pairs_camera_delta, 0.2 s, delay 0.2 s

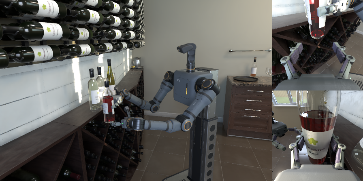R -197 111 1282, -42 37 -83, -90 -8 43, 72. L -115 202 1206, -56 6 82, 80 -19 57, 95. Camera 1568, -4 -96 -26

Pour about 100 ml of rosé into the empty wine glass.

R: position x=+1 y=-3 z=-1 rotation rx=-0.3 ry=+0.0 rz=+0.3 grip=-10 | L: position x=+3 y=+42 z=+12 rotation rx=-0.1 ry=+0.0 rz=+0.0
